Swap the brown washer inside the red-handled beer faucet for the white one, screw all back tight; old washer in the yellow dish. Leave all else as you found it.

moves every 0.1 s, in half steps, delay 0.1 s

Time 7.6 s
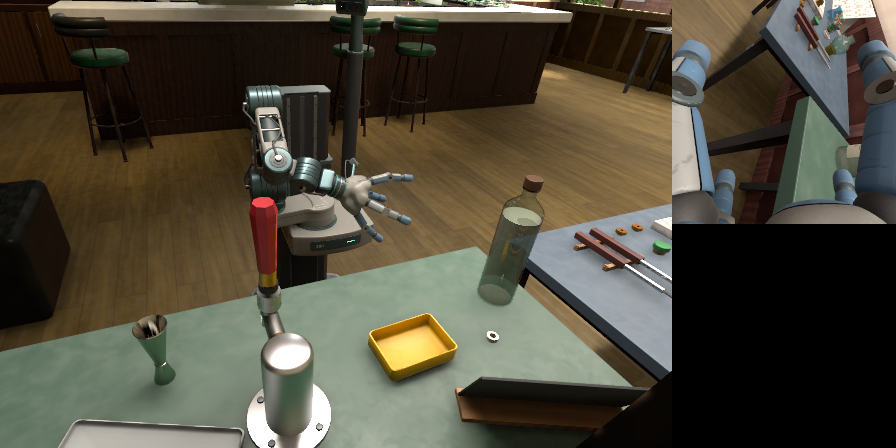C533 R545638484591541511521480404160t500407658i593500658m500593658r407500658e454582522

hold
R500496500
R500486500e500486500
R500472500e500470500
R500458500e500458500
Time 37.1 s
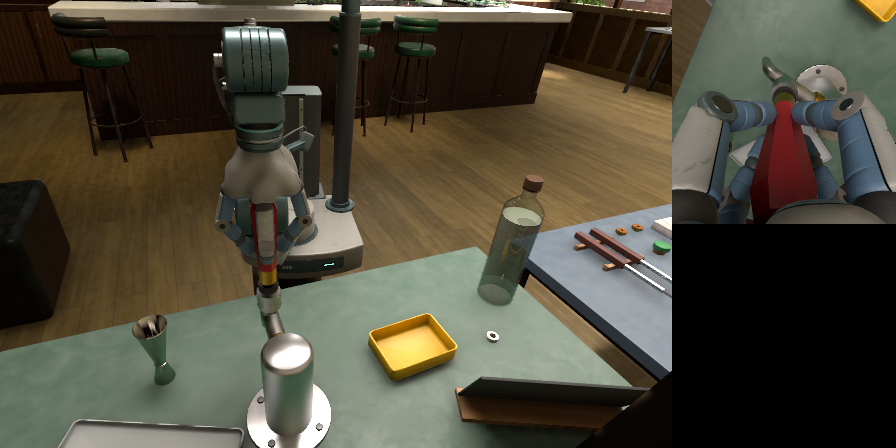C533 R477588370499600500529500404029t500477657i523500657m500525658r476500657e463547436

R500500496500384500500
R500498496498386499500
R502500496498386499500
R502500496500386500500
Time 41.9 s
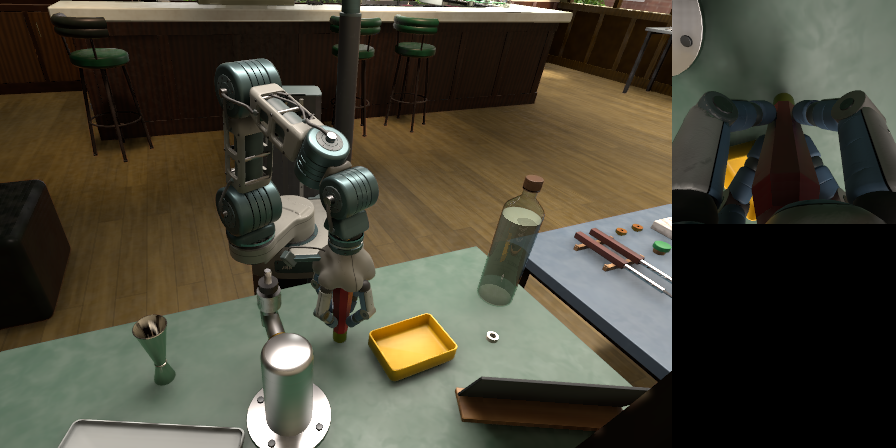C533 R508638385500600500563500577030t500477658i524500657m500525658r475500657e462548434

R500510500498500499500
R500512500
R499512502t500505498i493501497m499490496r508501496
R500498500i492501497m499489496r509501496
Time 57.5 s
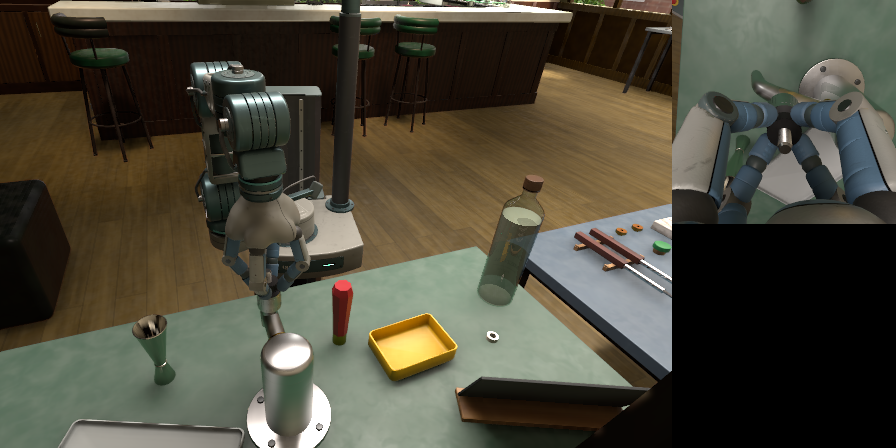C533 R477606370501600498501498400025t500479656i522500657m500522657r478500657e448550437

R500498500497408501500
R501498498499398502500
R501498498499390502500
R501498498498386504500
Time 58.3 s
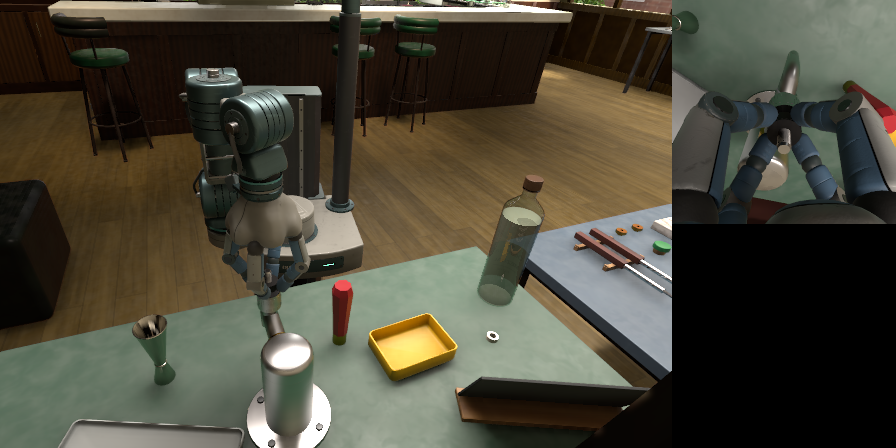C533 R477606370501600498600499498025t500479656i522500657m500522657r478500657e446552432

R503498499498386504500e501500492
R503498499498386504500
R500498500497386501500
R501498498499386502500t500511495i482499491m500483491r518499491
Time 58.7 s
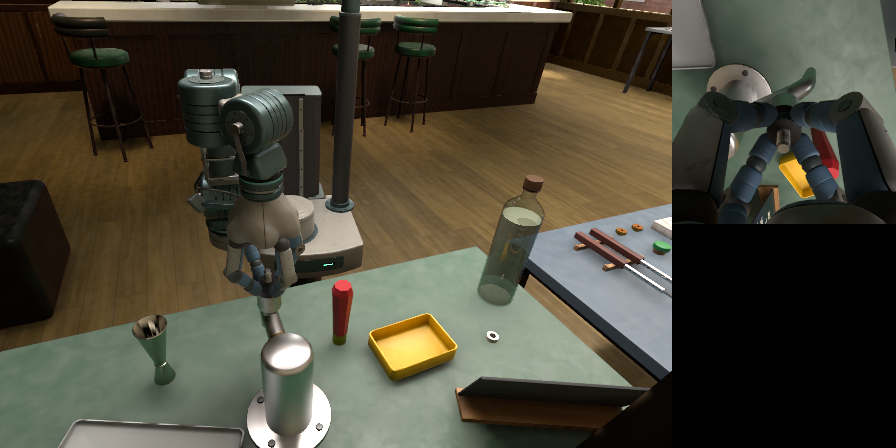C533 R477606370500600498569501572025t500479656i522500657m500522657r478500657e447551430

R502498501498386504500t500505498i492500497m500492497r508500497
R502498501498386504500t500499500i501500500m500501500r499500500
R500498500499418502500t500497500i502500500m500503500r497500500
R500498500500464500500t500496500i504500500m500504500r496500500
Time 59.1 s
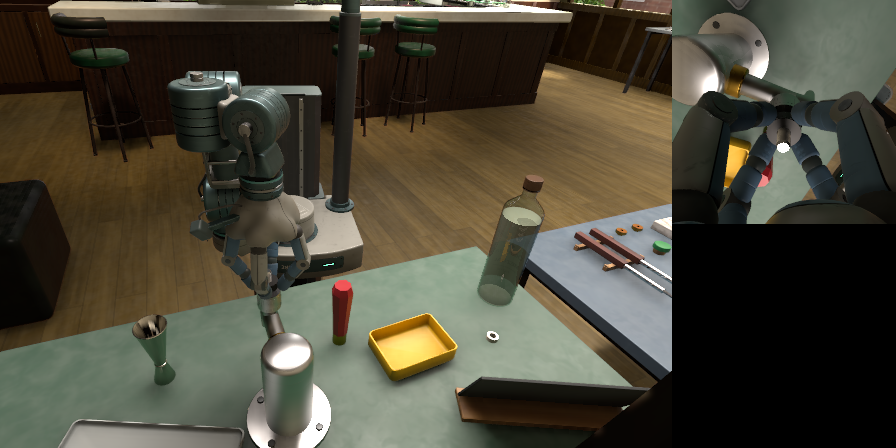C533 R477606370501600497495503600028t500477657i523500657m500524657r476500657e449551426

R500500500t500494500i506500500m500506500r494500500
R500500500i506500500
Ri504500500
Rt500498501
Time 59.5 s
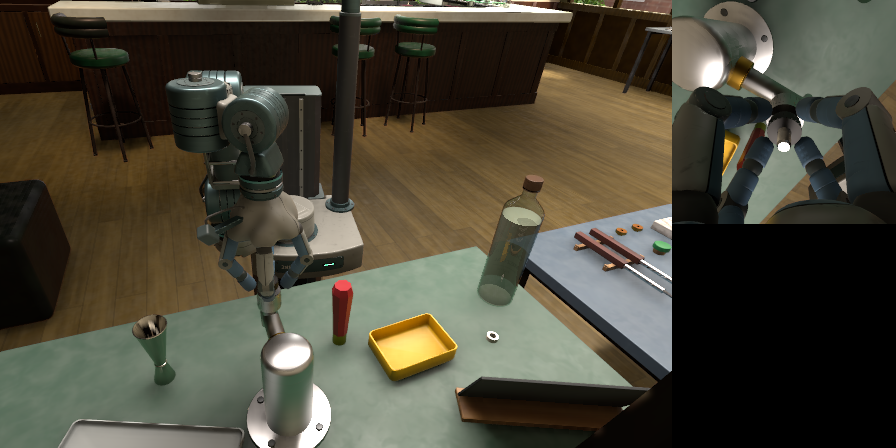C533 R477606370501600497487503599039t500471657i529500657m500529657r471500657e449551426

R500500500500514500500
R500500500501552498500
R500500500501590498500
R500498500501606498500
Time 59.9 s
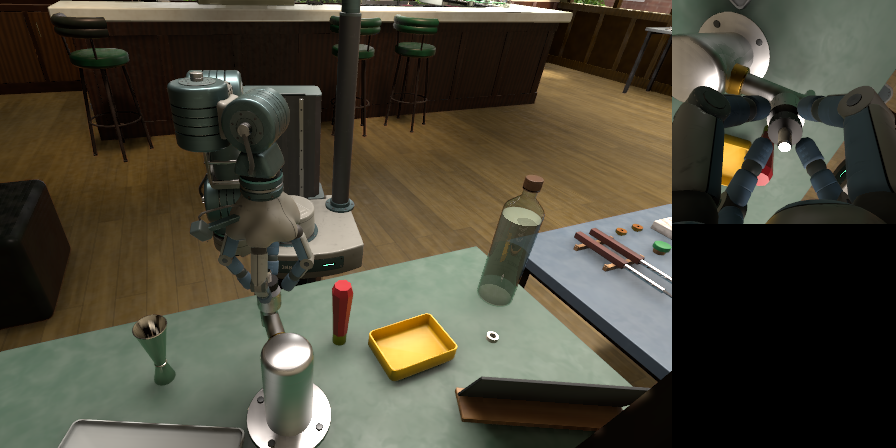C533 R477606369501600498512502599041t500470658i530500657m500530657r470500657e449551427

R500498500501610498500
R500500500501610498500
R499500502499608497500
R500498500500608496500
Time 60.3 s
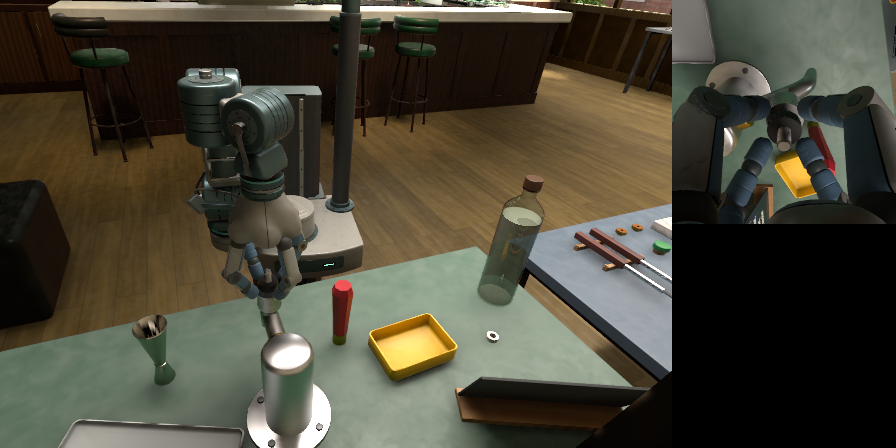C533 R477606370500600498579501561042t500470658i530500657m500530657r470500657e448551430

R500498500500608496500
R501500498501608498500
R500500500501608498500
R500498500500610496500
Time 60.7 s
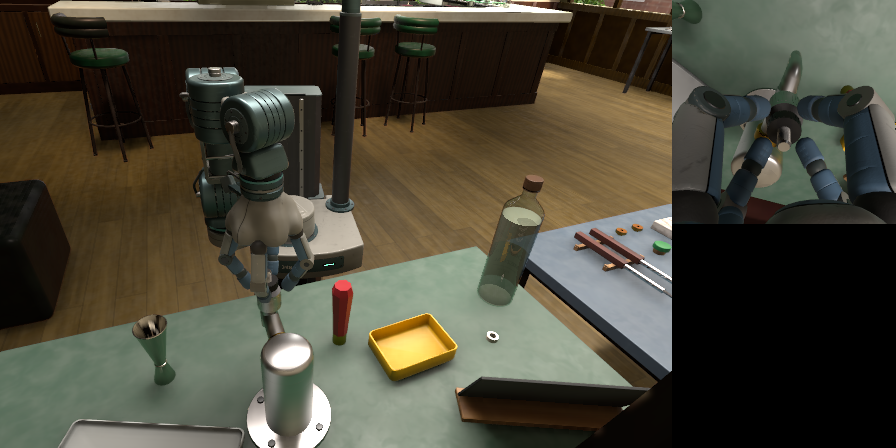C533 R477606369500600498599499487042t500470658i530500657m500530657r470500657e447551433

R500498500500610496500
R500498500501608498500e502510510
R500498500501608498500
R499498502501608498500
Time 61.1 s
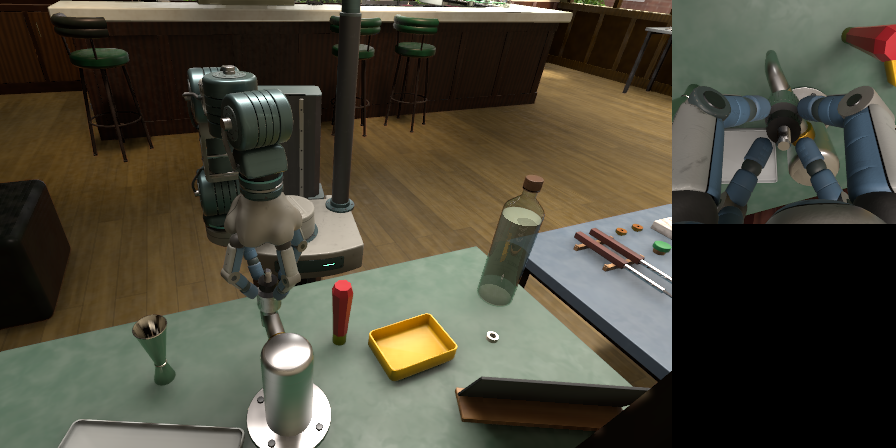C533 R477606369501600498560498420042t500470658i530500657m500530657r470500657e447552435

R500498500501608498500
R501500498501608498500
R500500500499608497500
R500500500499608497500
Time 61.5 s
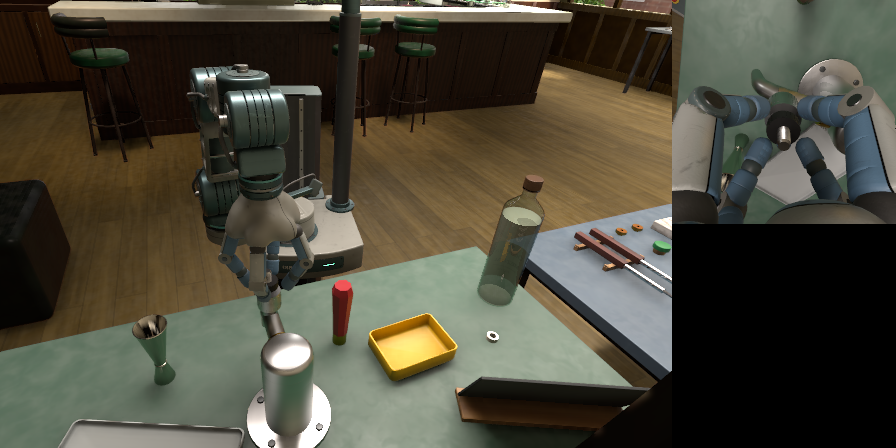C533 R477605370501600498485498401042t500470658i530500657m500530657r470500657e448552436

R500500500501610498500
R500502500501610498500
R500502500501608498500e496506500
R499502502501608498500
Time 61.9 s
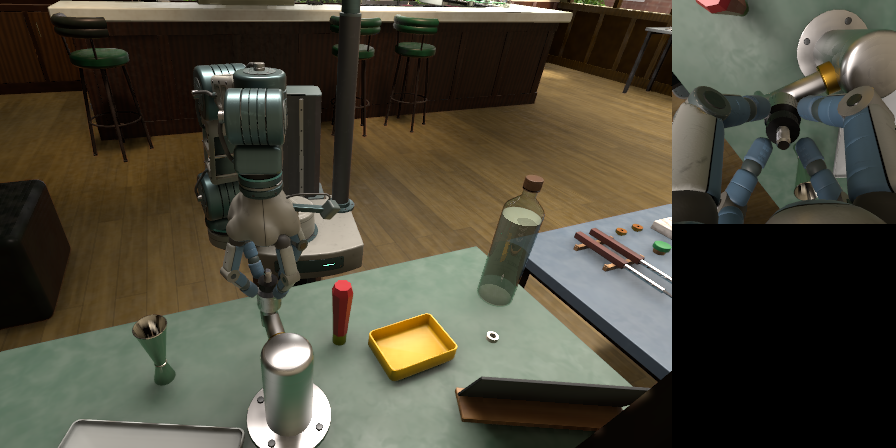C533 R477605369501600497419499442042t500470658i530500657m500530657r470500657e450550436

R497500503501610498500
R503498499501608498500
R503502499501608498500e493506501
R497502501501608498500
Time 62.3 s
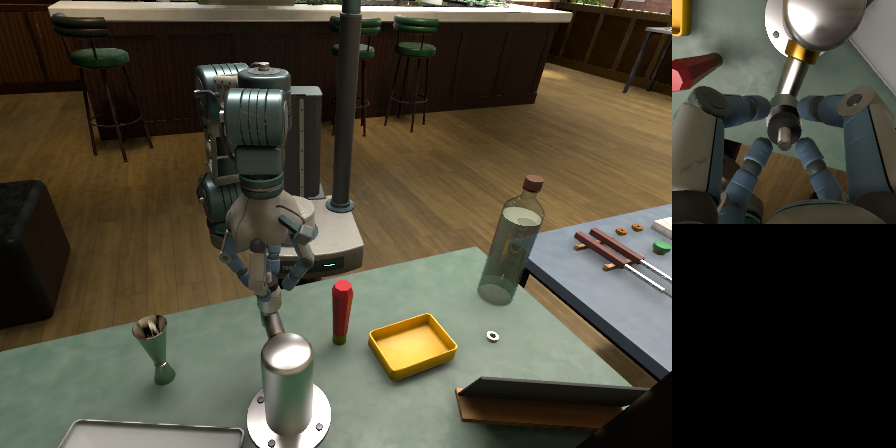C533 R478605369501600498401501517042t500470658i530500657m500530657r470500657e451550436

R495500502501598498500e482514501
R505498498500558500500
R497498503
hold
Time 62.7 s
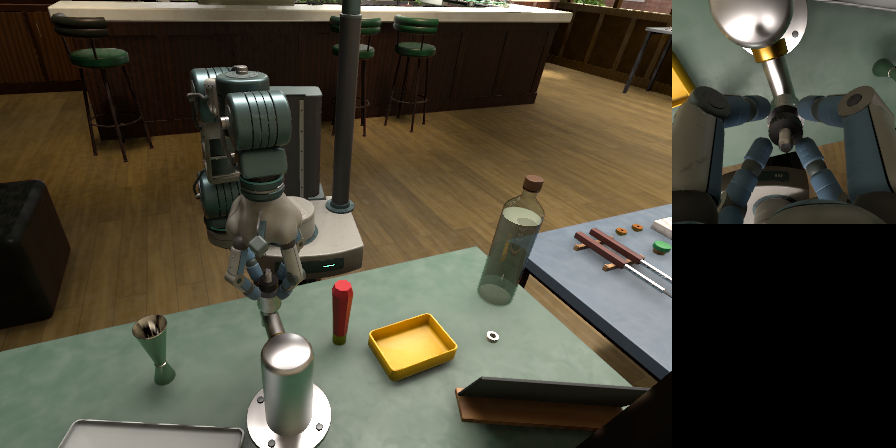C533 R477605369501600498425502566042t500470658i530500657m500530657r470500657e447552436

R502502501500502500500t500506500i495500500m500495500r505500500
R502502501500512500500
R500500500500522500500t500506500i495500500m500495500
R500500500500528500500t500506500i495500500m500495500r505500500
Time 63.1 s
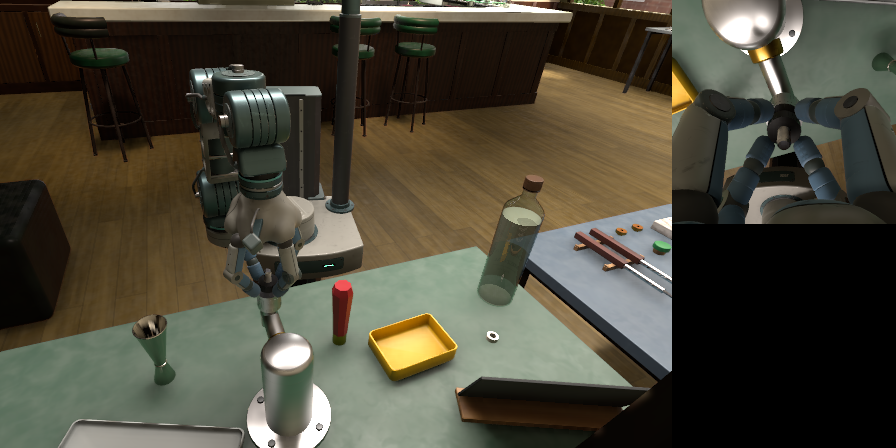C533 R477605370501600498429502570033t500475658i526500657m500526657r474500657e447552436

R500500500500530500500t500506500i495500500m500495500r505500500
R500498500500530500500t500503500i495500500m500498500r505500500
R500500500500528500500t500503499i498500499m500498499r501500499e510484507
R500502500500528500500t500508496i490500495m500489495r509500495
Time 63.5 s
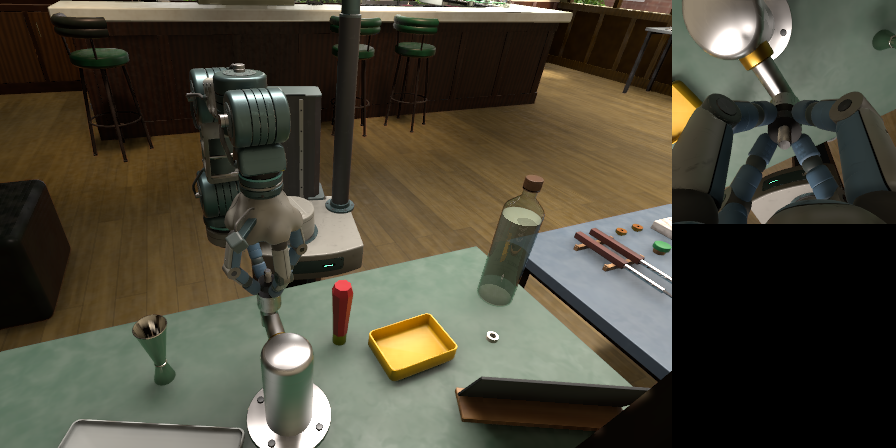C533 R477605369501600498446502584028t500478659i523500658m500524658r477500658e448552436

R500502500500518500500t500513493i483500491m500481491r517500491
R499500502500504500500t500515492i478500488m500477488r521500489
R499500502499468502500i479500489r520500490e509496504
R499500502499424502500
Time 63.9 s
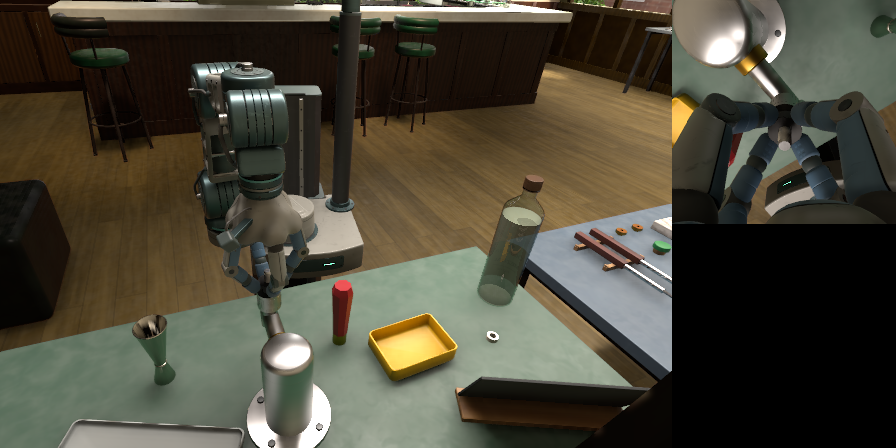C533 R477605369501600498452502588025t500479657i522500657m500523657r478500657e448550436

R500500500498394504500i480500490m500479489
R499498502499384502500
R500498500498384504500e505494504
R498498499498386504500
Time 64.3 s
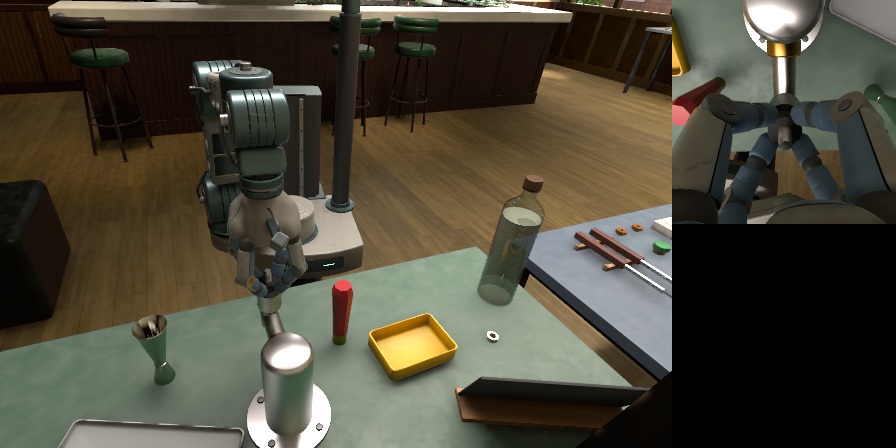C533 R477605370501600498405501532025t500479657i522500657m500523657r479500657e449549437

R498498499498386504500
R498498499498386504500e505498502
R498498499498386504500
R499498497498384504500
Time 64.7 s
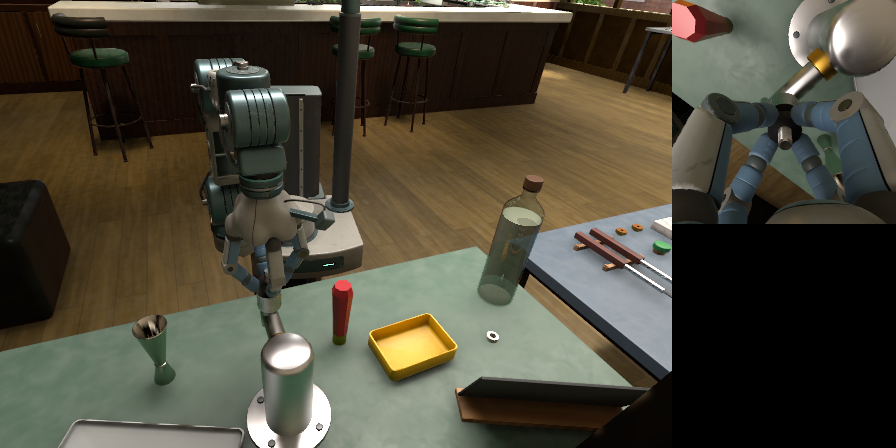C533 R477605370501600498412500452025t500479657i522500657m500523657r479500657e450548438

R499498497498384504500
R499498497498386504500e504498502
R499498497498386504500
R501498498498386504500
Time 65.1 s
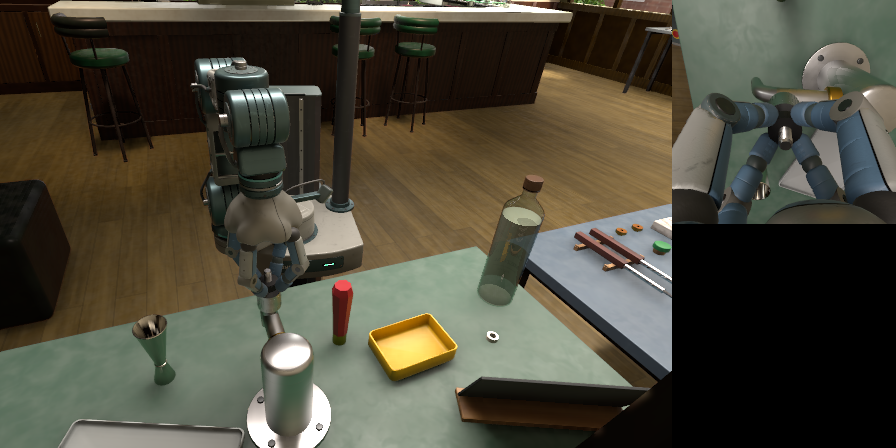C533 R477605370501600498476498403025t500479657i522500657m500523657r478500657e450548438

R501498498498386504500e504500502
R501498498498386504500
R501498498498384504500
R501498498497384503500e504500502
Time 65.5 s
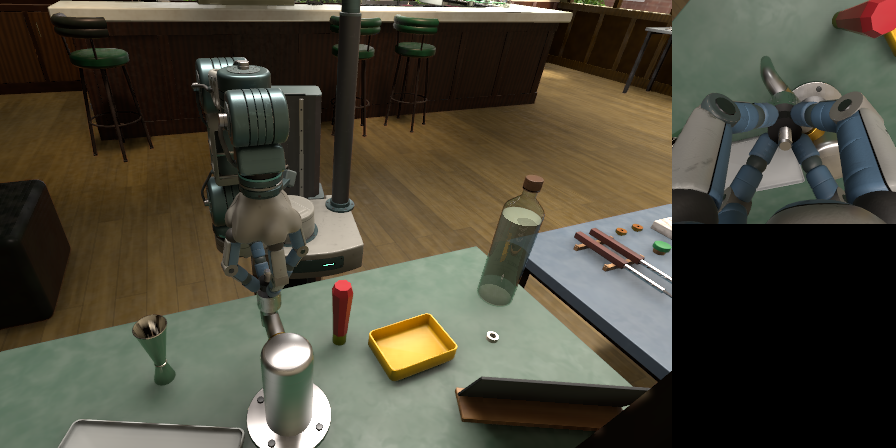C533 R477605370501600498556498417025t500479657i522500657m500523657r478500657e450548438

R501498498497386503500
R503498499498386504500
R503498499498384504500e503500499
R503498499498384504500
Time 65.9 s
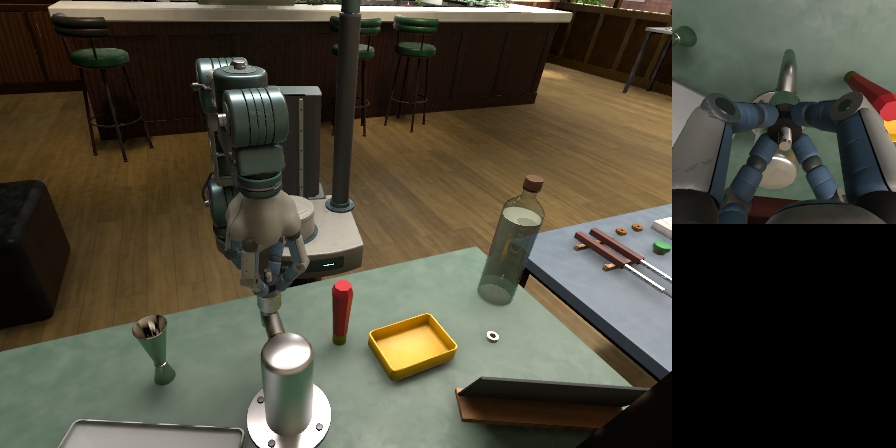C533 R477605370501600498599499485025t500479657i522500657m500523657r478500657e450548438

R503498499498386504500e504498502
R503498499498386504500
R502498501498384504500
R502496501497384503500e503500503
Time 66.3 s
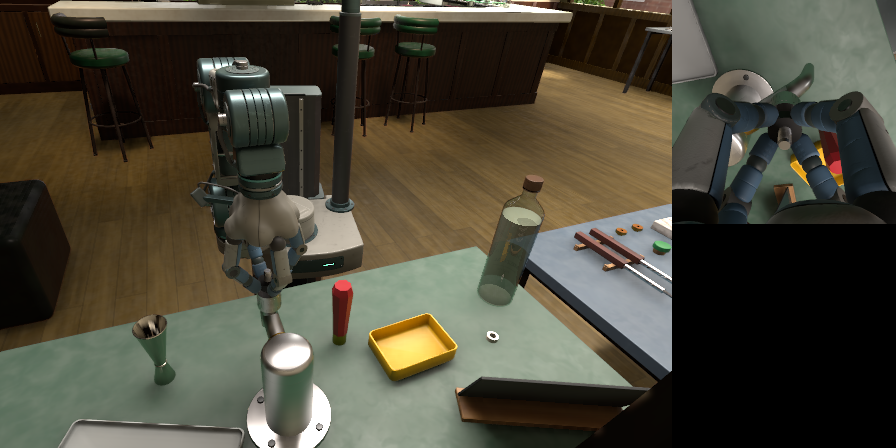C533 R477605369501600498578501563025t500479657i522500657m500523657r479500657e451548438

R502496501497384503500
R502496501498386504500
R500498500499414502500
R500500500499458502500
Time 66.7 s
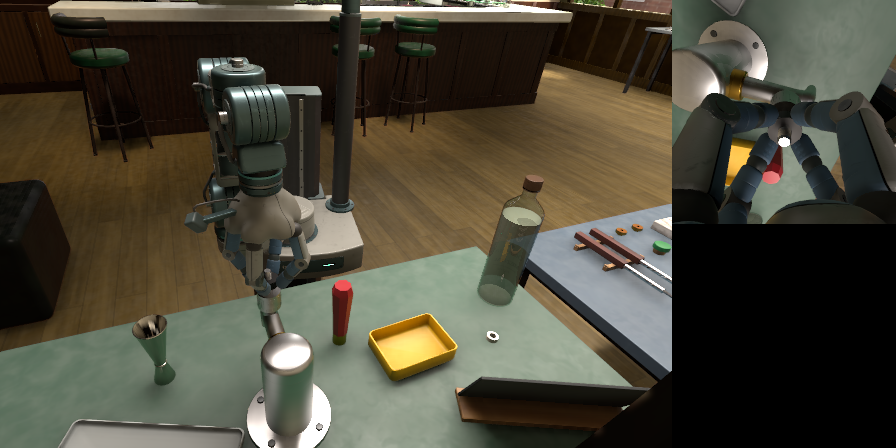C533 R477604370501600498508502600025t500479657i522500657m500523657r479500657e451548438

hold
hold
R500496500
R500476500502502501500
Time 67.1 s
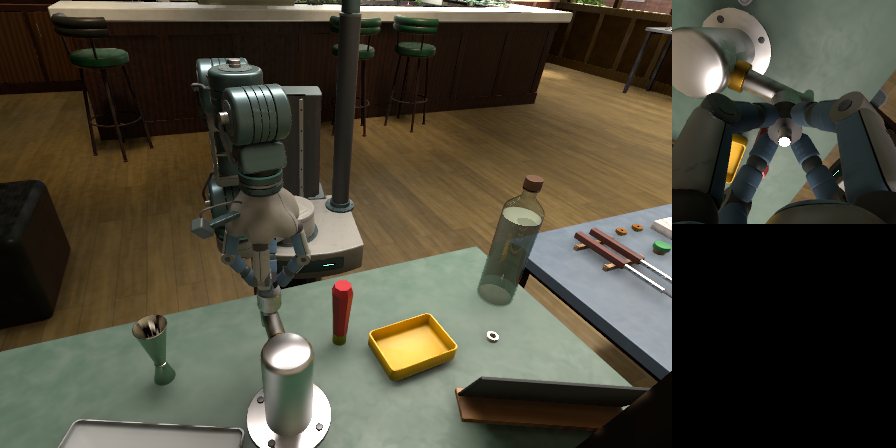C533 R477604369501600498497502600025t500479657i522500657m500523657r479500657e450548437

R500456500505500502500
R502442501
R505442502502504501500
R520454513499518502500
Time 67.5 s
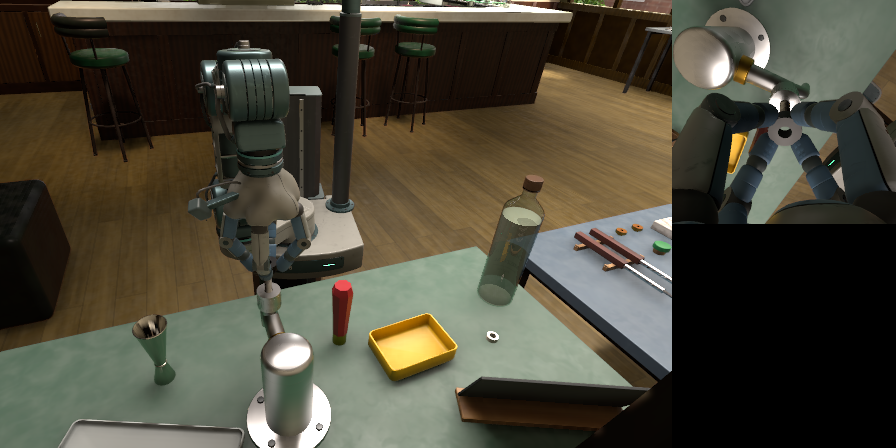C533 R477595370500600500497500600025t500479657i522500657m500523657r479500657e453548435

R541470527499530502500
R566490543502538501500i480501489m501478488r519501490
R581508554500540500500
R588522559500540500500
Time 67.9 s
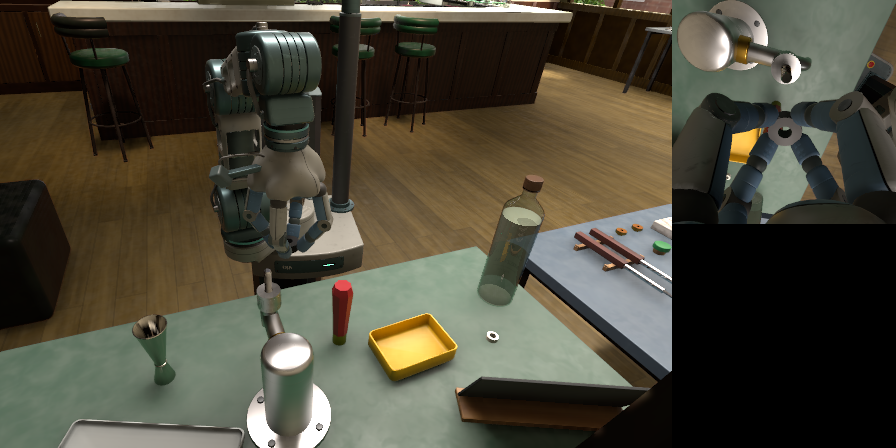C533 R487590376499600500520500598025t500479657i522500657m500523657r479500657e456548436

R589528560501534498500
R589534560503510499500
R588540559503484499500
R587546556500470500500
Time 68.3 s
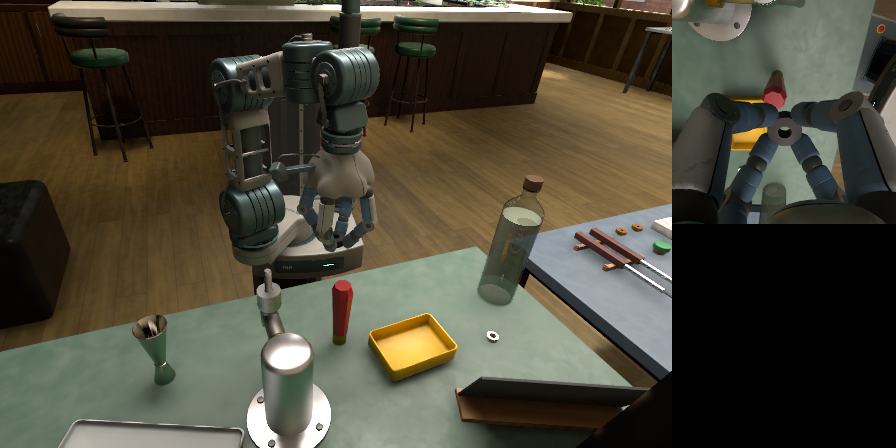C533 R506596389499600500534500594025t500479657i522500657m500523657r479500657e458547440

R583548555500466500500
R581552554501468498500
R580558551501470498500
R576564549498472499500
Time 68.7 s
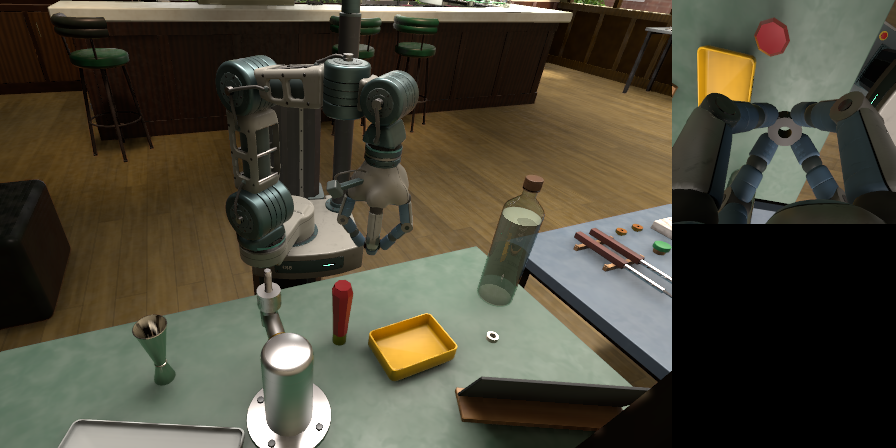C533 R523606400500600500512500599025t500479657i522500657m500523657r479500657e462547438

R573566548498476499500
R569572546500498500500
R566578543501522498500
R558584537501536498500
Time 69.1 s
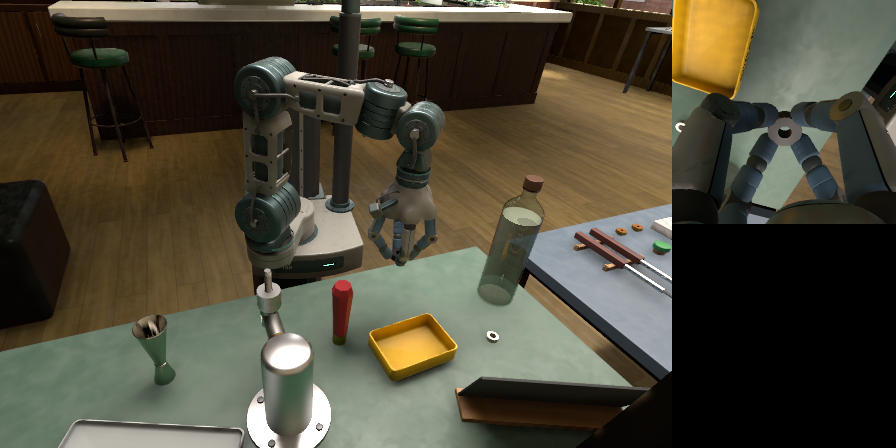C533 R539621410499600500503500600025t500479657i522500657m500523657r479500657e471548435

R549586533501540498500
R537584525501542498500
R526578516501542498500
R514568508501542498500
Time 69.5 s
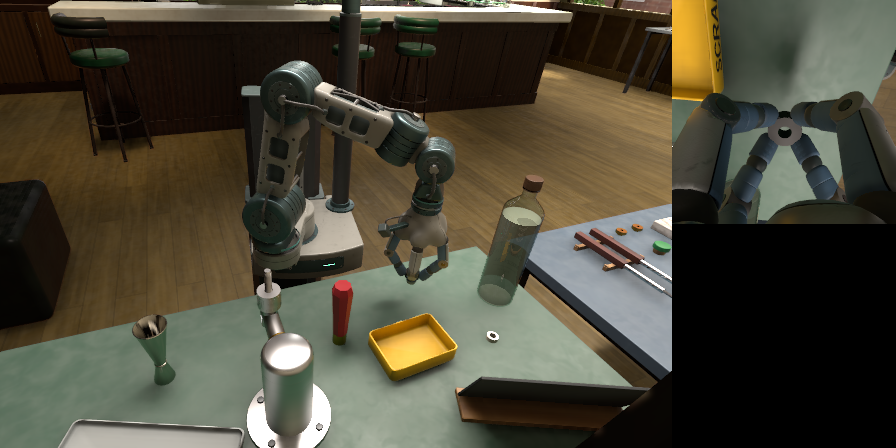C533 R548639416499600500531500595025t500479657i522500657m500523657r479500657e482548433

R506558505501542498500
R504546502501540498500
R500534500500538500500
R500518500498526499500
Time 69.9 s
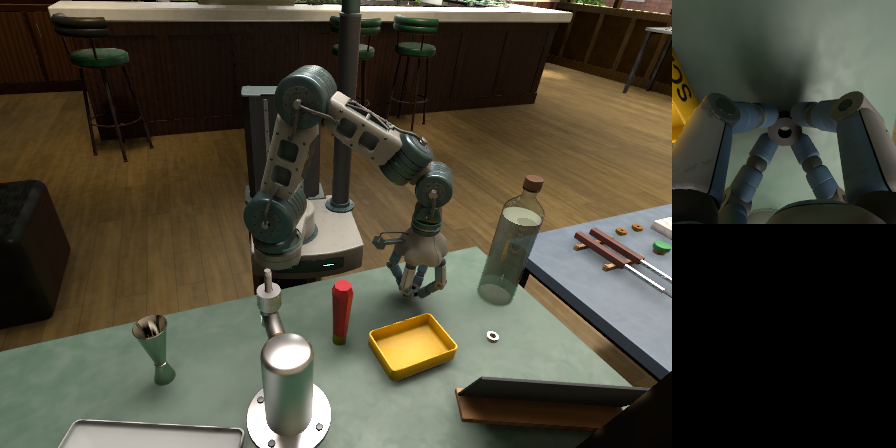C533 R550650417499600500557500582025t500479657i522500657m500523657r479500657e489550432

Rt500513494i480501490m501478488r519501490
hold
hold
hold
R500502500
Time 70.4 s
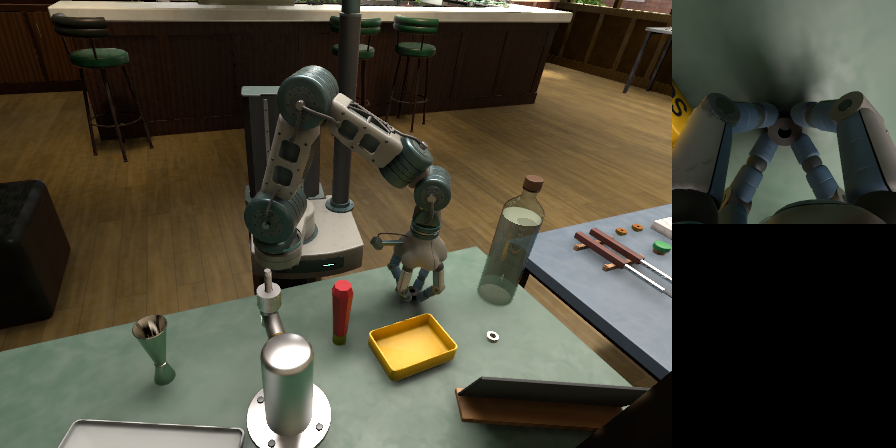C533 R550652417500600500564500577025t500479657i522500657m500523657r479500657e489550432

R498506499
R498510499
R500510500
R500512500
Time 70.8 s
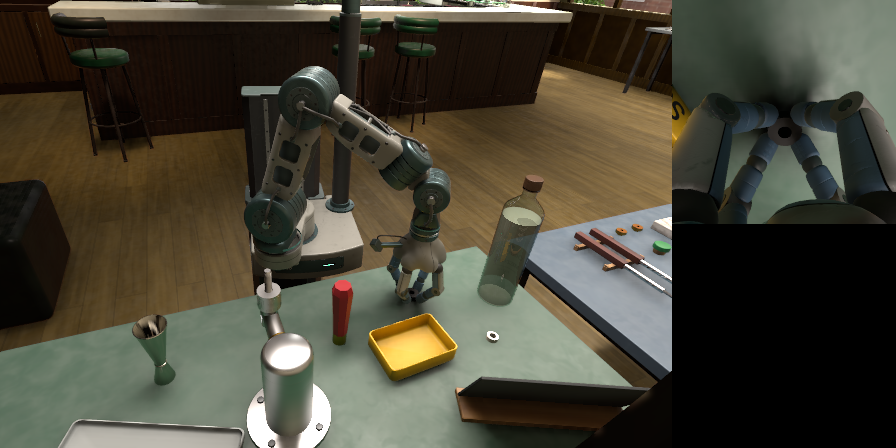C533 R550653417500600500564500577025t500479657i522500657m500523657r479500657e490550432

R500500500
hold
hold
hold
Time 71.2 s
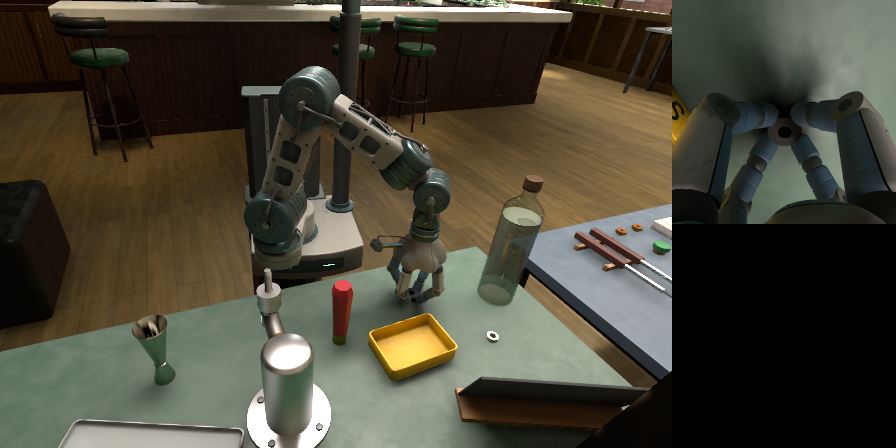C533 R550653417500600500564501577025t500479657i522500657m500523657r479500657e490550432

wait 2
R500500500502502501500t500509496i486501494m501485493r513501494
R500500500502504501500t500502499i497500499m500496499r503500499
R500500500500504500500t500498500i502500500m500502500r498500500
R500496500500506500500t500496500i503500500m500503500r496500500
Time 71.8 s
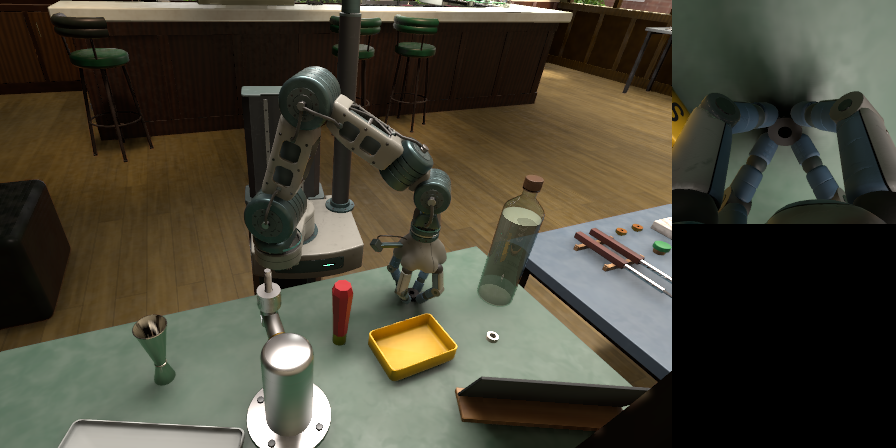C533 R550653417499600500565500576025t500479657i523500657m500523657r478500657e490550432

R500480500500520500500t500493500i506500500m500507500r494500500
R501458498500532500500t500497500i502500500m500502500r498500500
R495430496500538500500t500491500i509500500m500508500r492500500
R486408492500540500500i506500500m500505500
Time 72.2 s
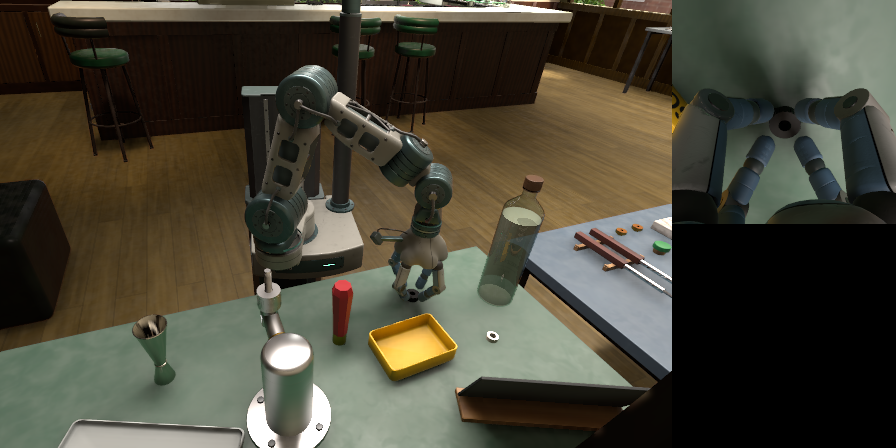C533 R550649417499600500574500567037t500473657i527500657m500528657r473500657e488550432

R474398484500540500500
R461398474500540500500m500502500
R450402465500540500500i501500500
R439408460502540501500
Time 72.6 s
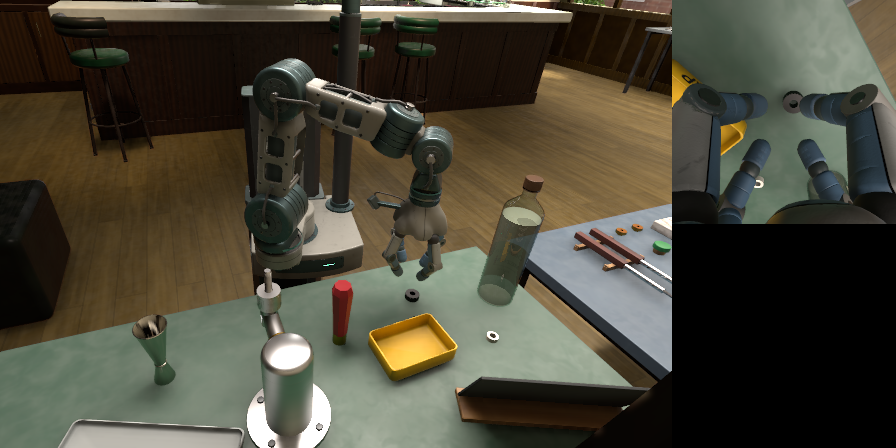C533 R545629414500600500590500543048t500466657i533500657m500533657r467500657e477548435

R432416456501534503500
R429426453499528502500
R439442460499522502500
R451458467502518501500
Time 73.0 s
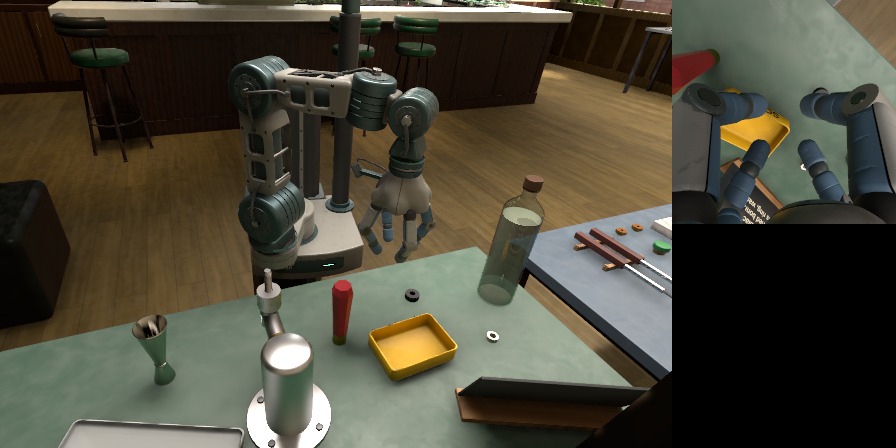C533 R531611405501600500598499520049t500466657i533500657m500534657r467500657e467548438

R460468471501514503500
R458466470500516500500
R441458461500522500500
R424450451502528501500
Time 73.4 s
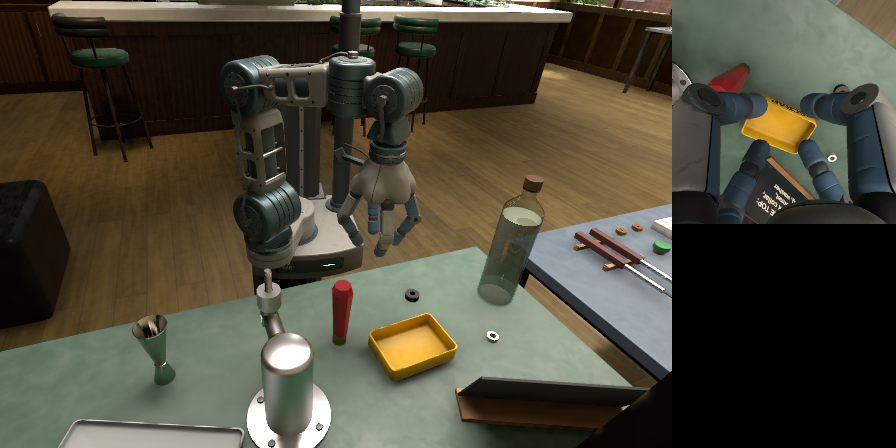C533 R522603399500600500600500507049t500466657i533500657m500534657r467500657e463548439

R413450444502534501500
R412454441500536500500
R409458440499536502500
R407464439499538502500
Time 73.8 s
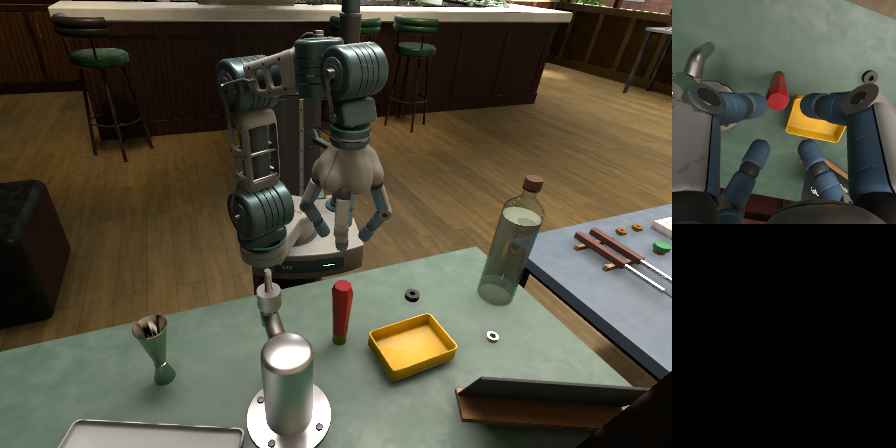C533 R503591386501600501598499481049t500466657i533500657m500534657r467500657e460548440

R406472436499540502500
R407480439499540502500e489502471
R419498446499540502500
R436518456499540502500
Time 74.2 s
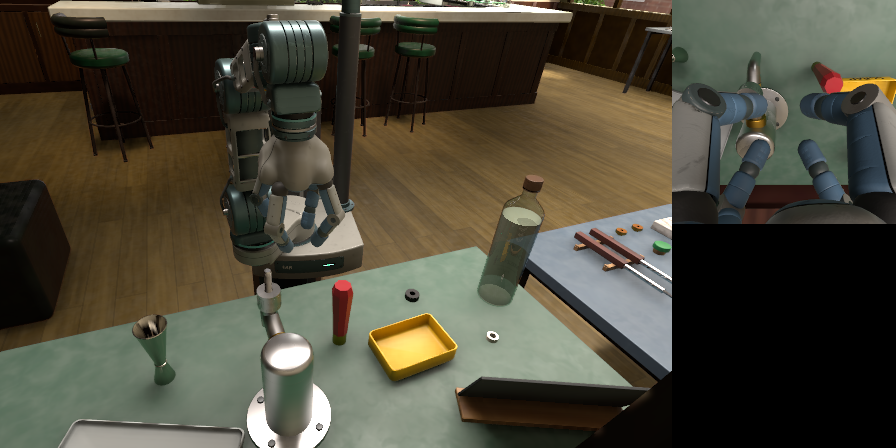C533 R486586375501600501591499458049t500466657i533500657m500534657r467500657e459548436

R465544476499540502500
R489564491499538502500
R500572500497524501500
R500572500
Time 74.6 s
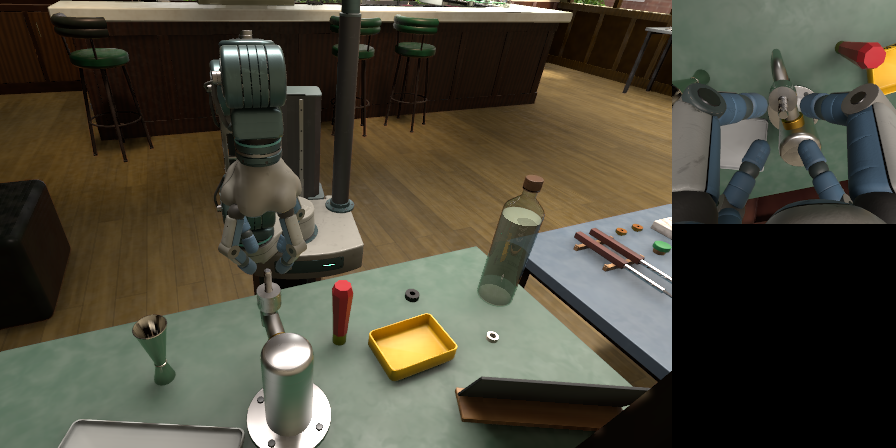C533 R477594369501600501575500434049t500466657i533500657m500534657r467500657e457548436

R498564499
R500554500
R502542501
R499530502
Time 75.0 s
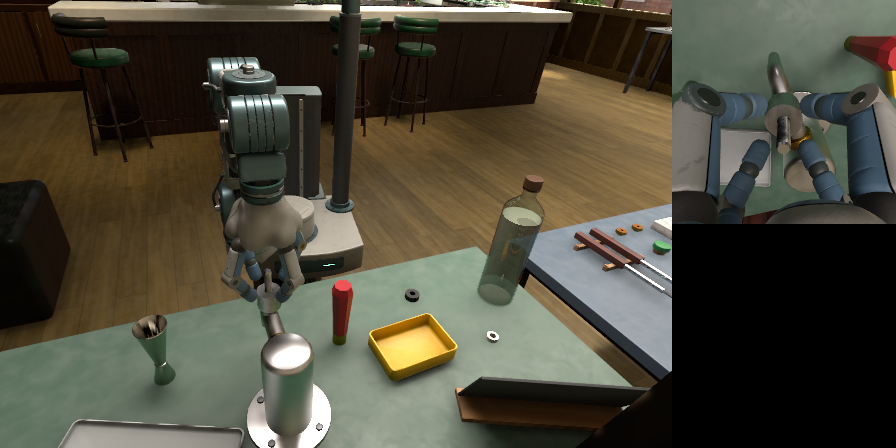C533 R477609369500600500572500431049t500466657i533500657m500534657r467500657e455548438

R499516502500500500500
hold
hold
hold
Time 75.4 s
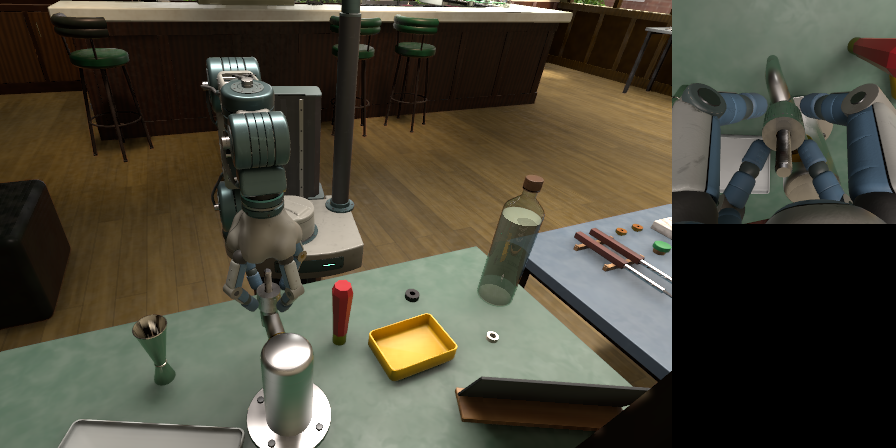C533 R477612370500600500572500431049t500466657i533500657m500534657r467500657e455548438

R501500498500546500500
R501500498500592500500
R500500500500612500500
R500500500500614500500
